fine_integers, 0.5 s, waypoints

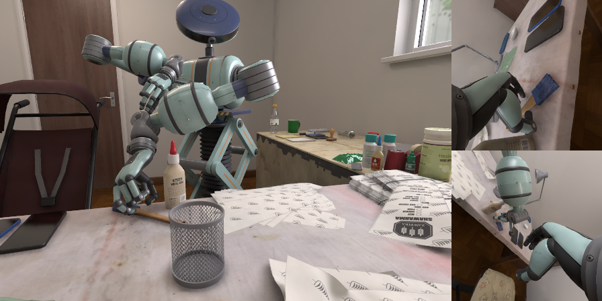R 409 2 230, 43 -30 -85, 80 56 20, 56, tips 15 11 124, 24 82 126, 6 82 126, -10 40 66. L 634 217 11, -5 42 -90, -99 -12 0, 21, tips 17 -22 106, 17 -72 108, 6 -43 74, -10 -41 66. Camera 1001 667 260, -83 -51 -20, -52 85 -1
40914,190,22991,12589,22691,-768,5637,1499,1101,12427,2396,8238,12588,645,8238,12570,-1021,4049,6571,63449,21737,1099,-21014,18707,4751,2052,1713,-2199,10624,1699,-7161,10788,605,-4342,7431,-1000,-4054,6592

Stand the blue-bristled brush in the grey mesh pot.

40913,180,22993,12593,22691,-767,5631,1503,1108,12428,2395,8254,12588,648,8247,12570,-1021,4057,6594,63460,21685,-409,-21015,18708,4738,2050,1709,-2179,10626,1699,-7176,10794,582,-4349,7472,-997,-3999,6679
